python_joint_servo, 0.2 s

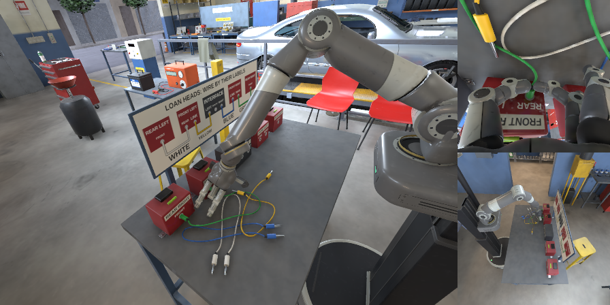R joints 3 55 30 100 -88 30 -14, 678 204 38, 37 5 -93, -2 100 4, 2, tips 0 -17 157, 30 101 174, 0 9 160, -30 101 174. Torso joints 866. Base. Camera 287 685 679, 44 -69 -58, -87 -49 -8
arm.servo_j([0.046, 0.966, 0.517, 1.745, -1.530, 0.516, -0.243])
arm.gripper.move(0.002)
arm.move_thumb(0.000, -0.017, 0.157)
arm.move_index(0.030, 0.101, 0.174)
arm.move_middle(0.000, 0.009, 0.160)
arm.move_ring(-0.030, 0.101, 0.174)
torso.move(0.866)
base.move(0.000, 0.000, 0.000)

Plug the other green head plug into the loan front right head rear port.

arm.servo_j([0.062, 0.991, 0.531, 1.700, -1.493, 0.528, -0.321])
arm.gripper.move(0.000)
arm.move_thumb(0.000, -0.012, 0.155)
arm.move_index(0.030, 0.099, 0.175)
arm.move_middle(0.000, -0.002, 0.155)
arm.move_ring(-0.030, 0.099, 0.175)
